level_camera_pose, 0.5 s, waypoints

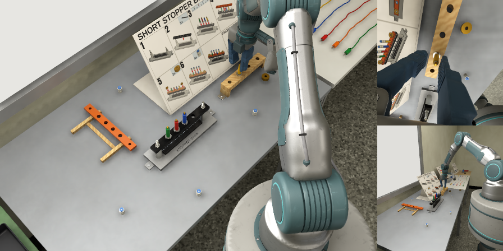R 178 1092 990, 0 100 0, 71 0 -70, 27. Camera 1187, 0 82 57, 100 0 0
R544773498500600500571500430027

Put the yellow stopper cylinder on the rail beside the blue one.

R544778498500600499571499430027
